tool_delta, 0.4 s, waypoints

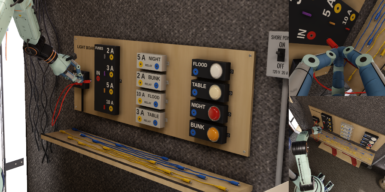R -269 291 2008, 66 60 45, -49 80 -35, 0, tips 0 -3 147, 6 4 149, -3 6 148. Base. Camera 583, 0 18 98, 100 -2 0

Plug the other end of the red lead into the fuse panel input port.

R477483519501492495573t500541461i453473437m545470437 B500500500
